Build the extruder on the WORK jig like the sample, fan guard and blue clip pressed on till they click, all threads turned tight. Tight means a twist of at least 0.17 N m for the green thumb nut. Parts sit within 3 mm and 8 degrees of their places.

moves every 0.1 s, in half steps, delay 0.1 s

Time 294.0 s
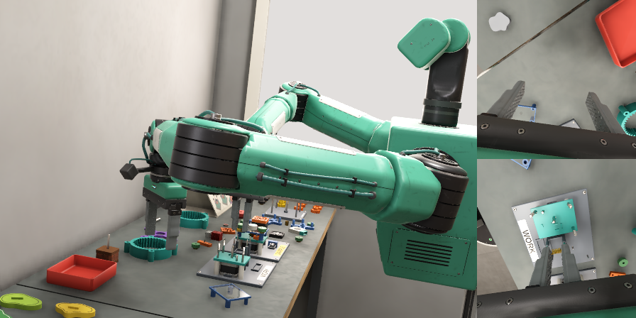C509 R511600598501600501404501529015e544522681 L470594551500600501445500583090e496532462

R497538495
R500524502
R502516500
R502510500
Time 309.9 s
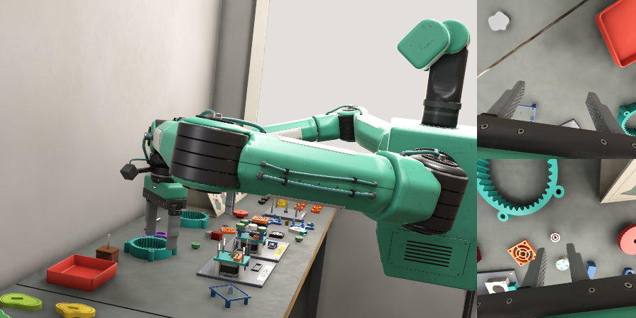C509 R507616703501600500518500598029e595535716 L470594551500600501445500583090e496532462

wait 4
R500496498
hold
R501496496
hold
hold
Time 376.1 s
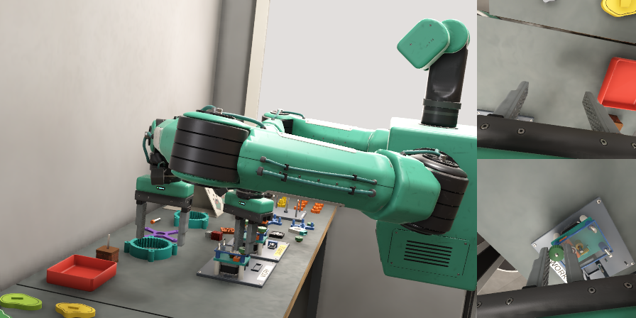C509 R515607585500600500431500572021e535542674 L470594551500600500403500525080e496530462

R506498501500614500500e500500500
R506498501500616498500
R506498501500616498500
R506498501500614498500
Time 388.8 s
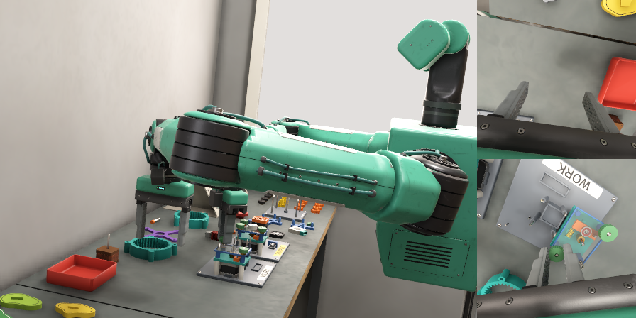C509 R504607600501600501543501410021e542548683 L470594551500600500403500525080e496530462

R504500501500618502500
R504500501500620500500
R504498501500620500500e499502498
R502498500500620500500
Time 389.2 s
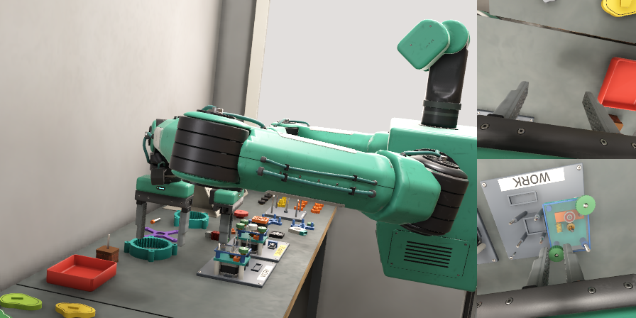C509 R504607600501600501466501406021e542549683 L470594551500600500403500525080e496530462

R502498500500618500500
R502498500501620502500
R502500500501618502500
R502500500500620502500e500502500
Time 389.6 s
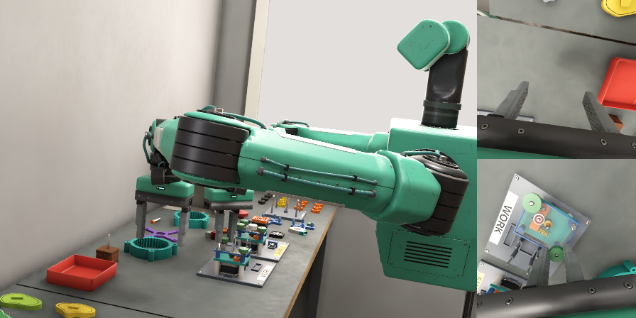C509 R504607600501600501406501466021e542550683 L470594551500600500403500525080e496530462

R502498500500620502500
R504498501500618502500
R504498501500620502500
R504498501500620500500
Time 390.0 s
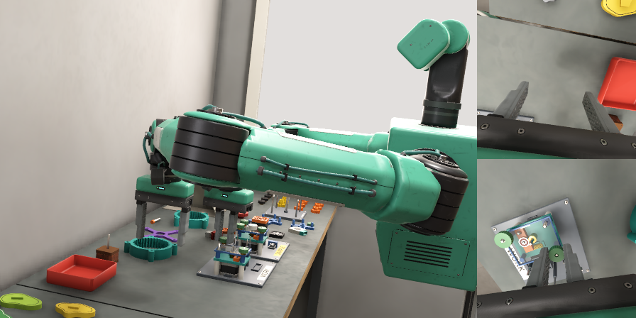C509 R503607600501600501414500551021e542551683 L470594551500600500403500525080e496530462

R504498501500620500500
R504498501502620500500
R503498503502618500500e497502495
R504498501500620500500
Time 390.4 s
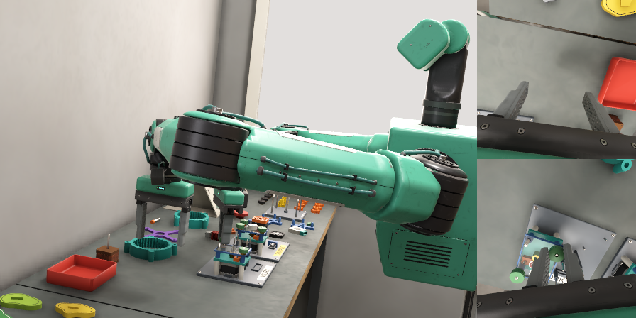C509 R503607600501600501485499599021e542553683 L470594551500600500403500525080e496530462

R504498501500618502500
R504498501501620502500
R504498501500618500500
R504498501500620500500
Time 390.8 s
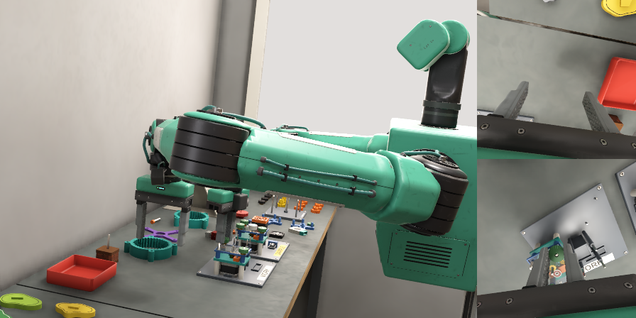C509 R503607600500600501566499575021e542554683 L470594551500600500403500525080e496530462

R504498501500620500500e501504502
R504498501500612502510
R504498501500570500505
R504498501500526500500
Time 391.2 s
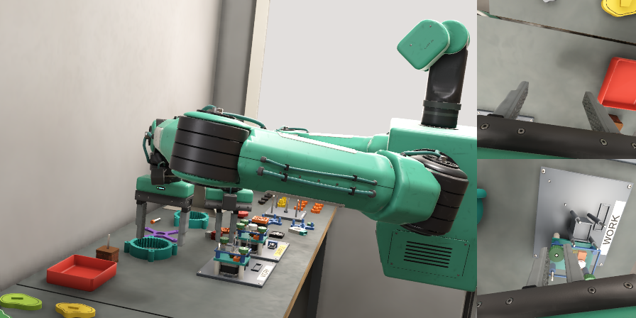C509 R504607600500600501600500498022e542555683 L470594551500600500403500525080e496530462

hold
R502500500500492500500
R502498499500450500500
R500498498500404500500
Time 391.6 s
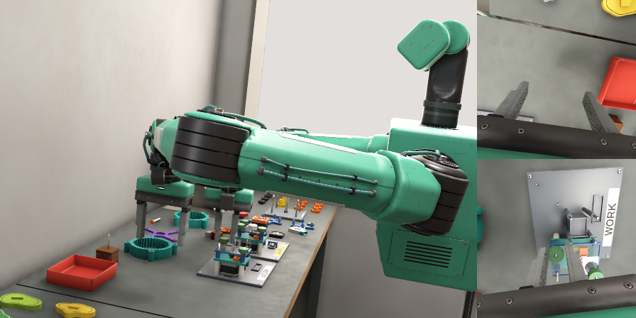C509 R504607600501600501599499489026e542555683 L470594551500600500403500525080e496530462

R500498498500382500500
R501498502500380500500
R501498502500378500500
R502498500500378500500e500488502
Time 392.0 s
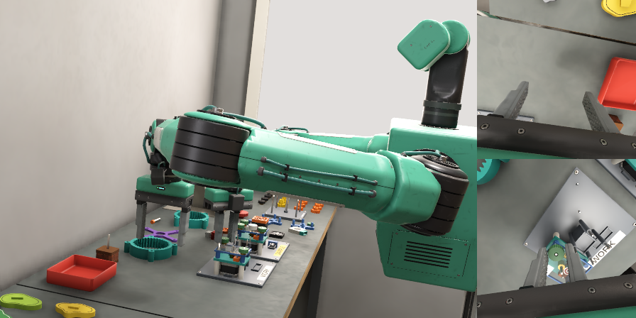C509 R504607600501600501579499562026e542554683 L470594551500600500403500525080e496530462

R502498499500378498500
R502498499500378498500
R502498500500380500500
R502500500500378500500
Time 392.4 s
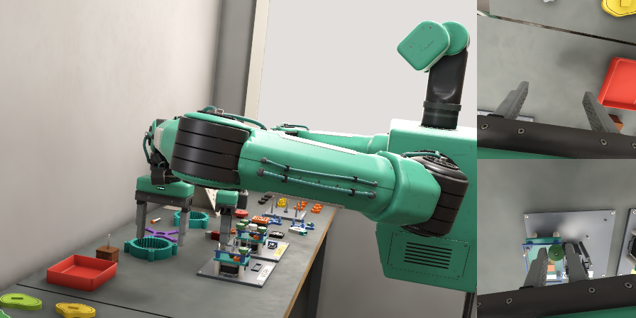C509 R504607600501600501501499600026e542552683 L470594551500600500403500525080e496531462

R502498500500378500500
R502498500500380498500e500488502
R504498501500380498500
R502498500499380498500
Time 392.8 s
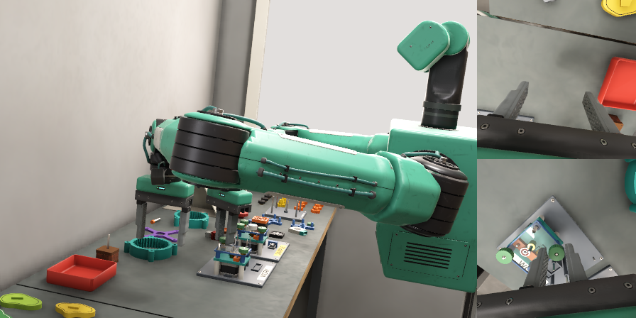C509 R504607600501600501422500563026e542551683 L470594551500600500403500525080e496531462

R502498500498380500500
R502500500500378500500
R502498500500378500500
R502498500500378498500e499494498
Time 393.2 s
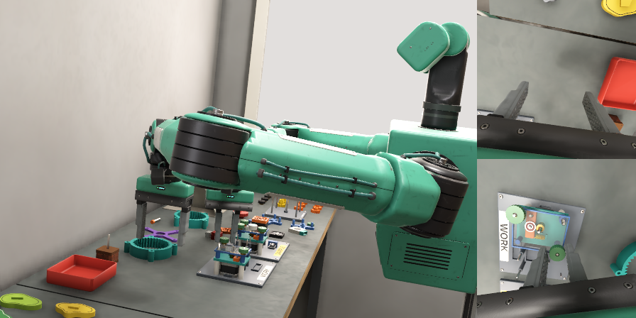C509 R504607600500600501402501479026e542550683 L470594551500600500403500525080e496531462

R502498500500380498500
R502500499500378500500
R502500500500378500500
R502498500500378498500
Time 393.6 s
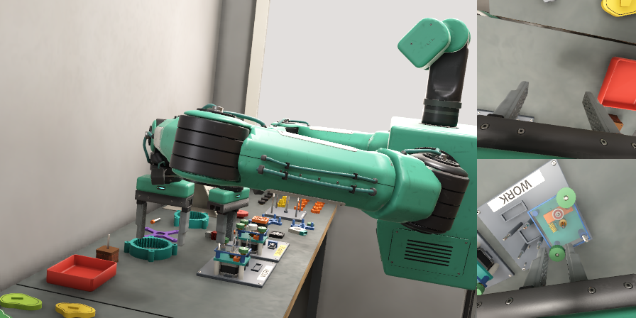C509 R504607600500600501455501410026e542549683 L470594551500600500403500525080e496530462

R502498500500380498500e497492495
R502498500500380498500 Le500506500
R502498500500380500500e499494498
R502500500500388500491
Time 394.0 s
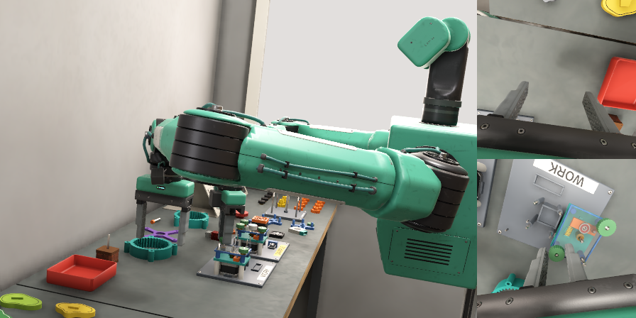C509 R504607600501600501542501409026e542548683 L470594551500600500403500525080e496530462

R502496500500428500500
hold
R504500501500496498500
hold
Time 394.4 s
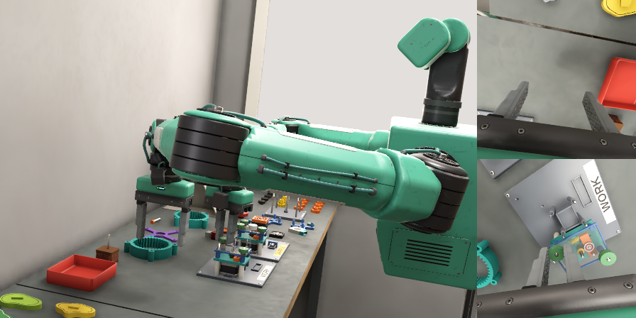C509 R504607600500600501583501444021e542547683 L470594551500600500403500525080e496530462

R504500501500500500500
hold
hold
R504500501500550500500
R504500501500600500500
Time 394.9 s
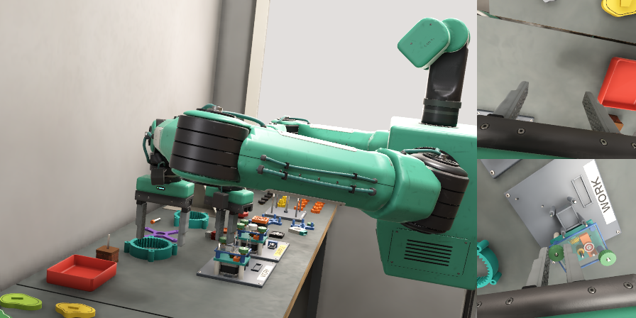C509 R504607600500600501581500441021e542547683 L470594551500600500403500525080e496530462

R502500500500620502500
R502500500500622502500
R502500500500622502500e499502498
R502500500500622500500
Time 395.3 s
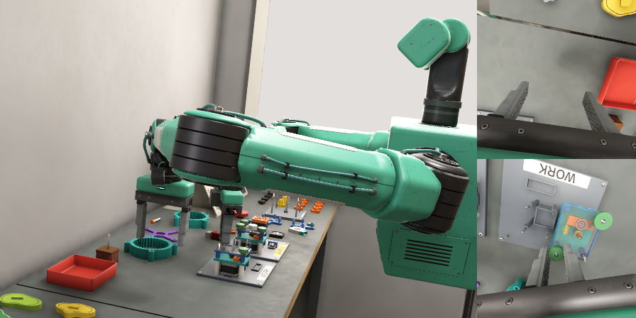C509 R504607600500600501507501400021e542549683 L470594551500600500403500525080e496530462

R502500500500622500500
R504500501500622502500
R504500501501622502500
R504500501500622500500
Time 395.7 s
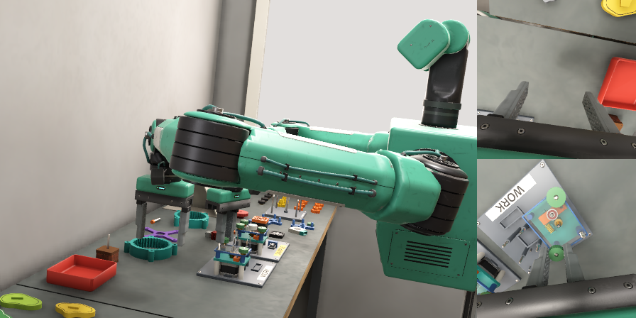C509 R504607600500600501426501432021e542549683 L470594551500600500403500525080e496530462

R504500501500622500500e499502498
R504498501500620502500
R504500501500620502500
R504498501500622500500
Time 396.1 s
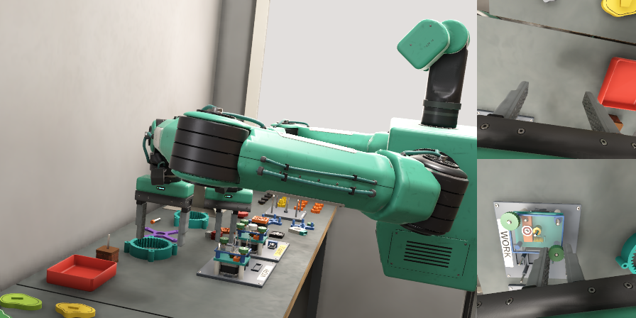C509 R504607600500600501401500515021e542550683 L470594551500600500403500525080e496530462

R504498501500622500500
R504498501500620500500
R504498501500622502500
R504498501501622502500e499502498
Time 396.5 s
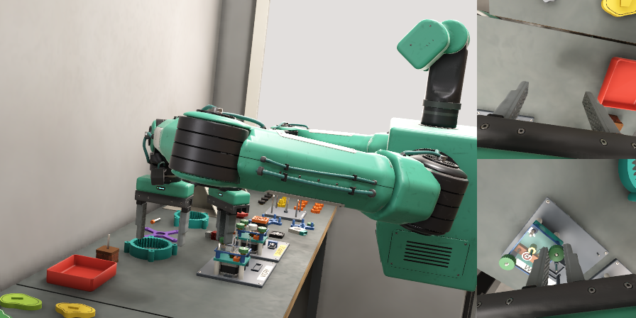C509 R503607600501600501450500587021e542552683 L470594551500600500403500525080e496530462

R504498501502620500500
R504498501500620500500
R504498501500622500500
R504498501500622500500
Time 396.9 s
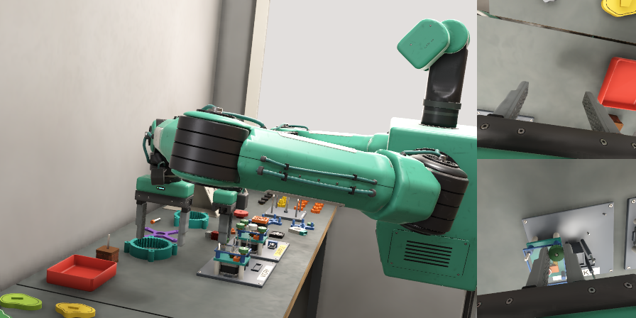C509 R503607600500600501536499593021e542553683 L470594551500600500403500525080e496530462

R504498501500622500500
R504498501500620502500e500502500
R504498501501620502500
R504498501500612500510
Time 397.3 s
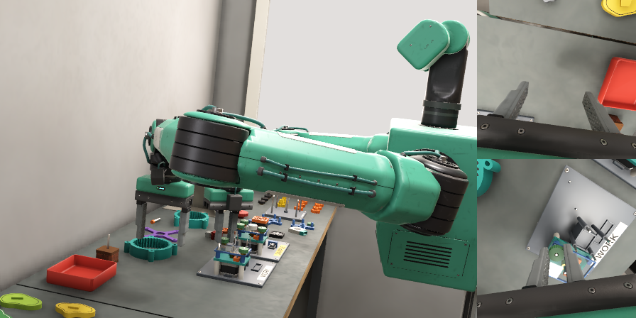C509 R504607600500600501595499530021e542554683 L470594551500600500403500525080e496530462

R504498499500572500504
R502498500500520500500
R502498500500454500500
R502498500500404500500
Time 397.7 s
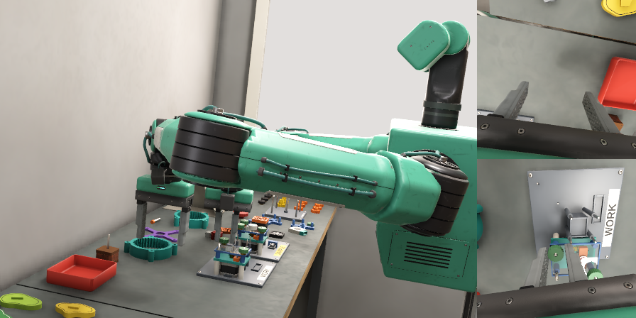C509 R504607600501600501600499493025e542555683 L470594551500600500403500525080e496530462

R502498500500382500500
R502498500500380500500
R502500500500380500500e499492498
R502500500500380498500
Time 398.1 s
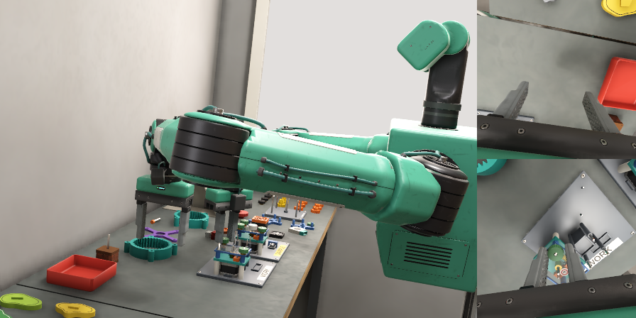C509 R504607600500600501571499570025e542554683 L470594551500600500403500525080e496530462

R502498500500378498500
R502498499500378500500
R502498499498380500500
R502498500500380500500e499490498
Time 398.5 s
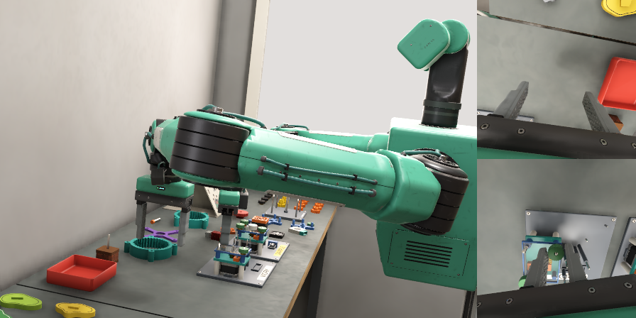C509 R504607600501600501489499599025e542553683 L470594551500600500403500525080e496530462

R502498500500378500500
R502498500500378498500
R502500500500378498500
R502498500500380500500
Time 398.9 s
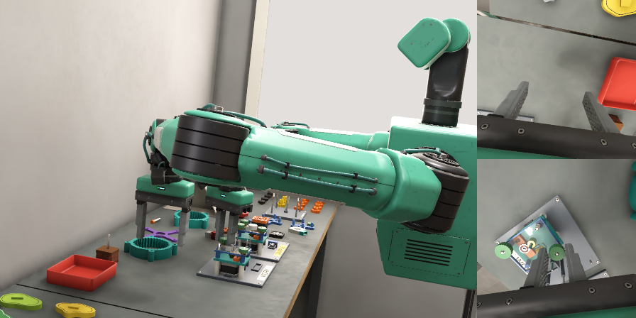C509 R504607600501600502416500554025e542551683 L470594551500600500403500525080e496530462

R502498500498380500500
R502498500499378498500
R502498500500378498500
R502498499500380500500e498490500
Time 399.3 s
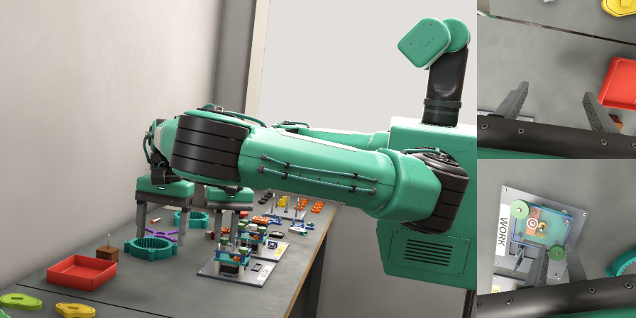C509 R504607600501600501405501468025e542550683 L470594551500600500403500525080e496530462

R502498499500380500500
R502498500500380498500
R502498500500378498500
R502500500500378500500
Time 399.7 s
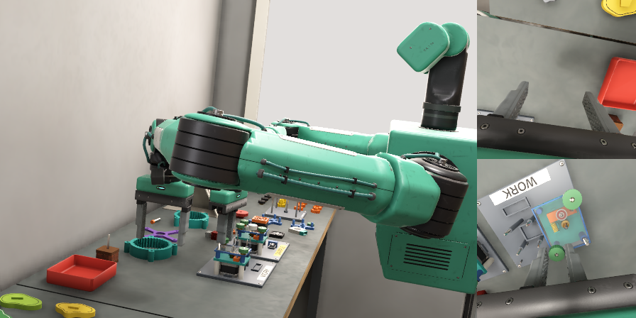C509 R504607600501600501465501406025e542549683 L470594551500600500403500525080e496531462

R502498500500378500500e500494500
R502498500500378498500
R502498500500380498500
R502500500500388500492
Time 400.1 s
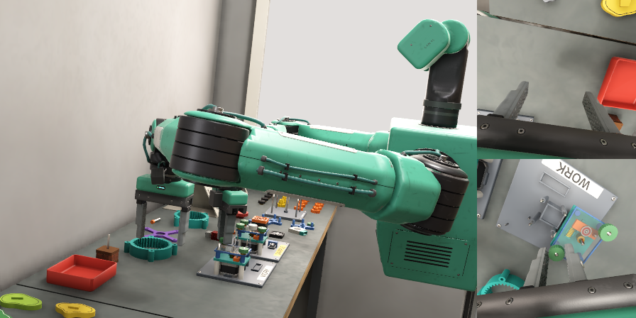C509 R504607600501600501552501415025e542548683 L470594551500600500403500525080e496530462

R502498500500428500500
hold
R502498500500496500500
hold
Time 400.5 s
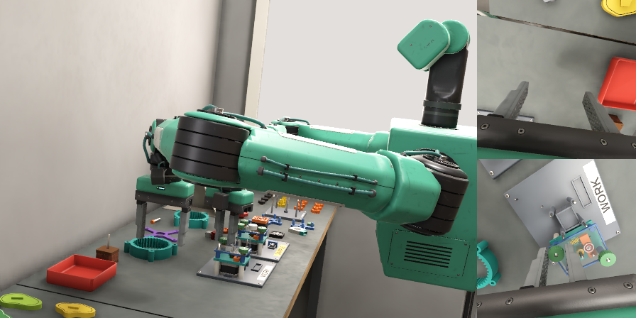C509 R504607600501600501583500444021e542548683 L470594551500600500403500525080e496530462

hold
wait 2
R502498499500550500500
R502498499500600502500e499502498
R502498499500618502500
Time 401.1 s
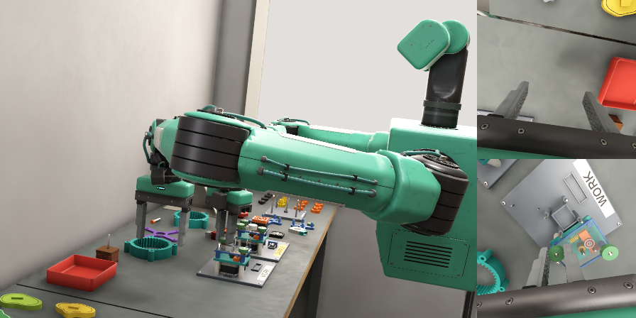C509 R504607600501600501567500425021e542548683 L470594551500600500403500525080e496530462

R502498500500620502500
R502498500500622502500
R502498500500622502500e500502500
R502498500500620500500
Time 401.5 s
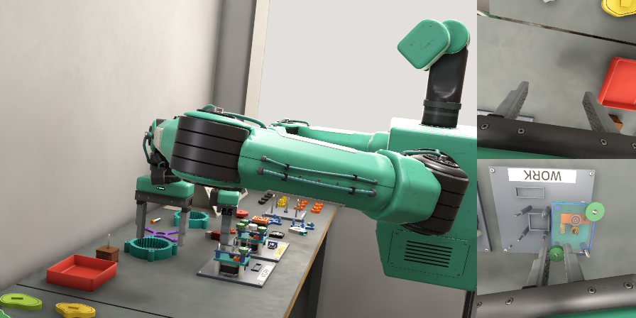C509 R504607600500600501484501401021e542549683 L470594551500600500403500525080e496530462

R502498500500620500500
R501498502500622502500
R501498502501622502500
R503498503501622502500
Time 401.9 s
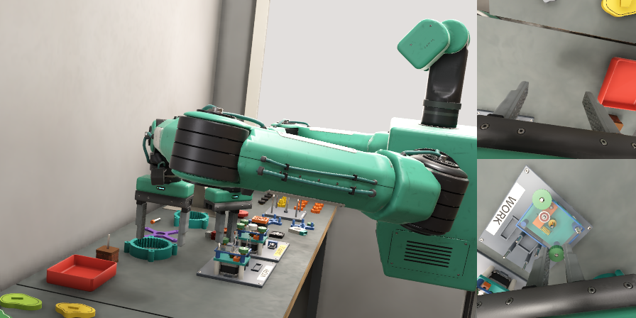C509 R504607600501600501413501450021e542550683 L470594551500600500403500525080e496530462

R503498503500622500500e500500500
R503498503500622500500
R504498501500622500500
R504498501501622502500
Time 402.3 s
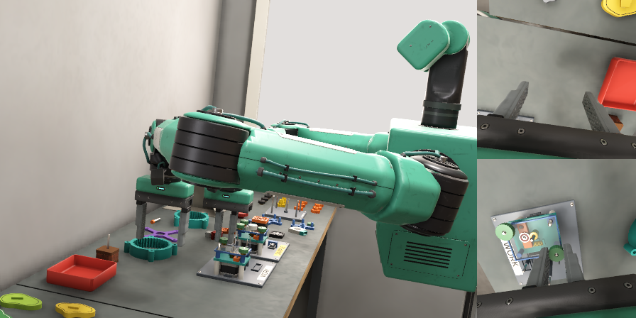C509 R503607600501600501407500537021e542550683 L470594551500600500403500525080e496530462

R504498501501620502500
R504498501500620500500
R504498501500622500500
R504498501500622500500
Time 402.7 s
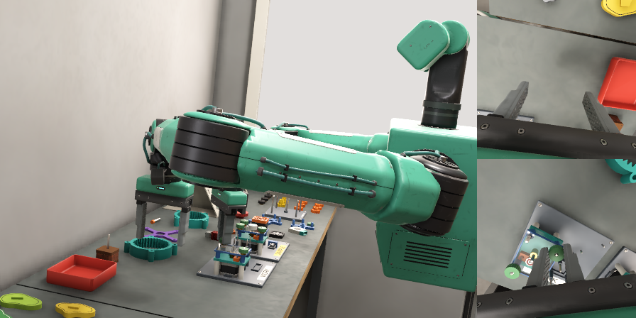C509 R503607600501600501471499596021e542552683 L470594551500600500403500525080e496530462

R504498501500622502500e501504502
R504498501501620502500
R504498501500620500500
R504498501500622500500
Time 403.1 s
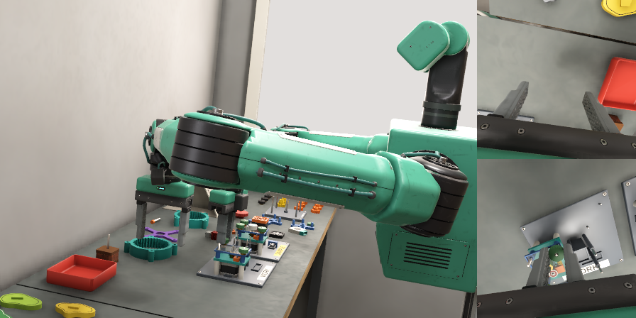C509 R503607600500600501556499583021e542553683 L470594551500600500403500525080e496531462

R504498501500622500500
R504498501500622500500
R504498499500612500510
R504498499500572500505
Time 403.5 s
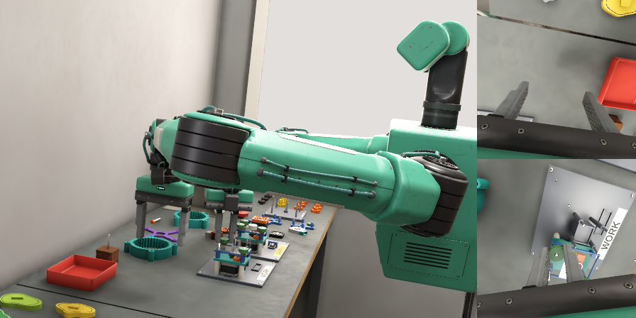C509 R504607600501600501600499508022e542555683 L470594551500600500403500525080e496531462

R502498500500518500500
R502500500500454500500e499492498
R502500500500406500500
R502498500500384500500
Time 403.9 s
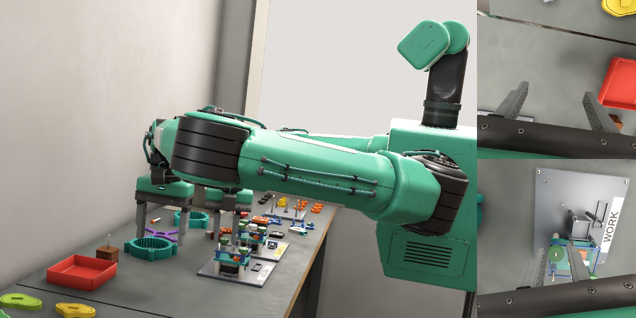C509 R504607599501600501599499511031e542555683 L470594551500600500403500525080e496530462

R498498508502378500500
R488498516501376502500
R479498522501376504500 L497500505500500500500
R469498526503376507500e503480507
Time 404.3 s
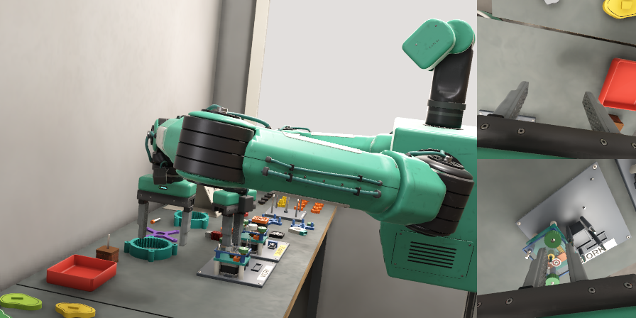C509 R509607596504600499555499584026e542555682 L472593550500600500403500525080e496530462

R463498528504366509500
R494504507498502500500 B500500500
hold
R506510499509550498503
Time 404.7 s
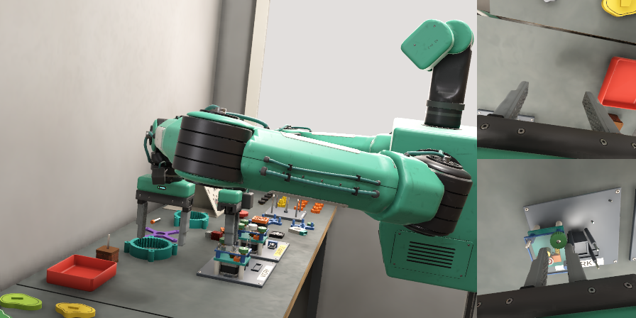C509 R507606597504600495540503591024e543554684 L470594552500600500403500525080e496530463

hold
hold
R508490502
R506482501
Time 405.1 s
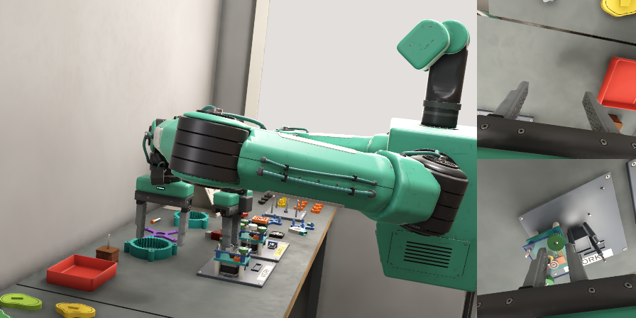C509 R507608597504600498549500587027e542555683 L470594551500600500403500525080e496530462

R504474501
R504474501500490500500
R501482504502452500500
R496492507505410503500
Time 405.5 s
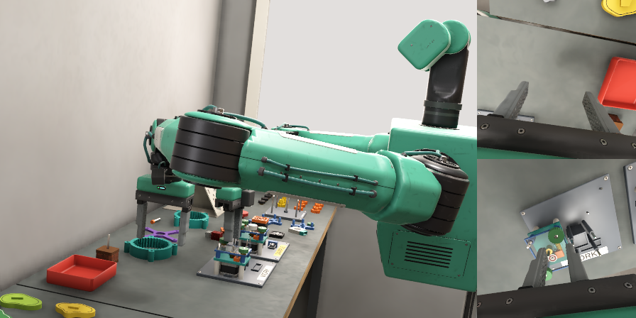C509 R508604597504600498541500591027e542553682 L471594551500600500403500525080e496530462

R492498506505390503500
R492498506503386503500
R494498507502386500500
R494498507502384500500 L504498501
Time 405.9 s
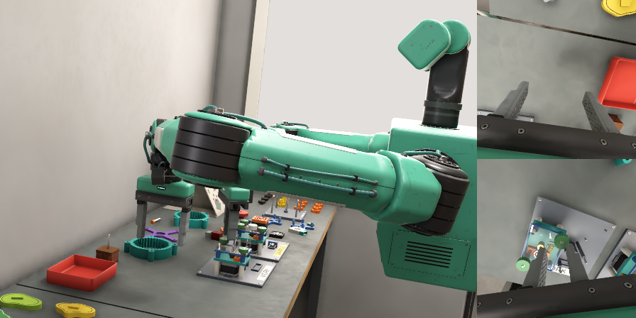C509 R506603598502600503463498593027e541551681 L471594551500600500403500525080e496530462

R495500505500384502500e504492507
R495500505498384500500
R497498503500384498500
R500496500500386498500
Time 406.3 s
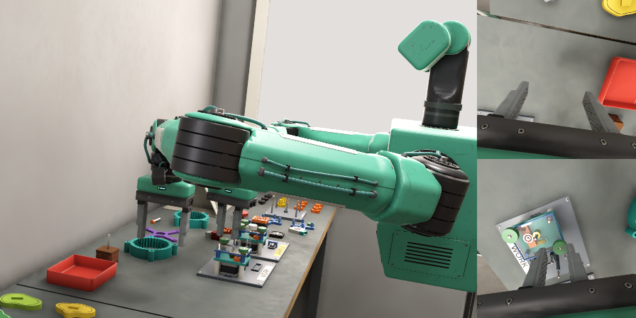C509 R505603599499600503406498533027e542549682 L471594551500600500403500525080e496531462

R502498499500386498500
R502498500503384497500
R502498500503384497500e497492495
R502498500503384497500
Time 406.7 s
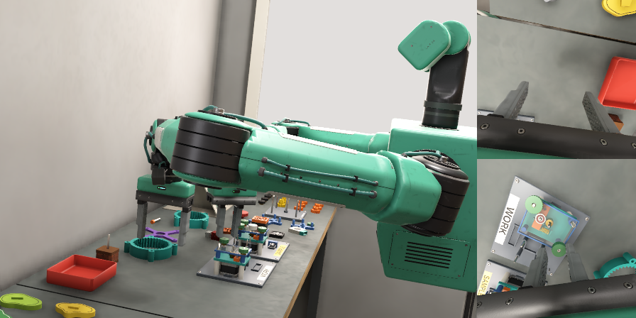C509 R505603599499600503413501451027e542549682 L471594551500600500403500525080e496530462

R502500500500384498500
R502502500501386496500
R502500500503386497500
R502502500502384499500
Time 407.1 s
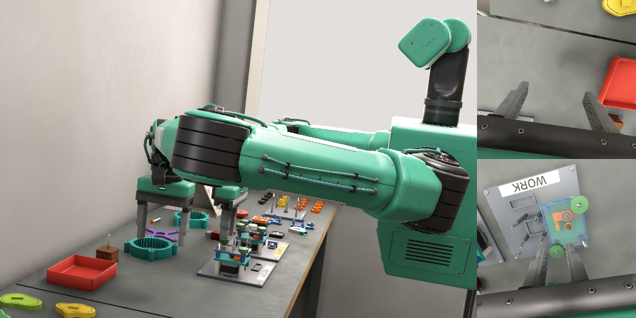C509 R505603599499600503479502402027e542548682 L471594551500600500403500525080e496530462

R502500500502384499500
R502500500503386497500
R502498499503384497500
R502498500501392496500e499492498
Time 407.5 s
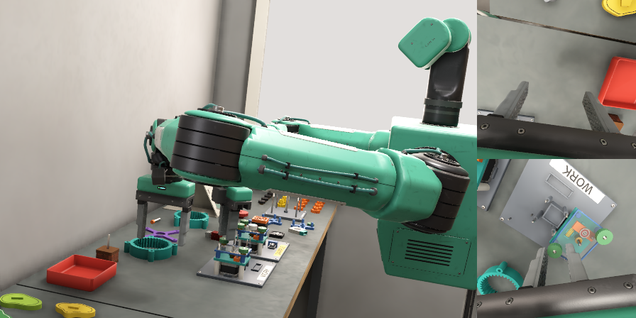C509 R505604599499600503560503420027e542547682 L471594551500600500403500525080e496530462

R502498500500432498500
R502498500500476500500
hold
hold
